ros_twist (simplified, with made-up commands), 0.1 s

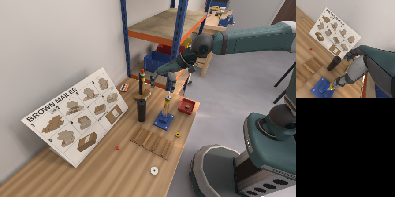R 628 123 1049, 1 14 -99, 100 -1 1, 75, tips 15 2 124, 24 91 125, 6 93 125. Base. Camera 526 598 1440, 24 -68 -70, -93 -36 3

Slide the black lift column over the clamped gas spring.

twist: {linear: {x: 0.180, y: 0.054, z: -0.106}, angular: {x: -0.26, y: -0.01, z: 0.37}}
gripper: {position: 0.068}
thumb: {thumb_x: 0.003, thumb_y: 0.039, thumb_z: -0.001}
index: {index_x: 0.000, index_y: -0.040, index_z: 0.005}
middle: {middle_x: -0.001, middle_y: -0.040, middle_z: 0.000}
cmd_vel: {linear: {x: 0.000, y: 0.000}, angular: {z: 0.00}}
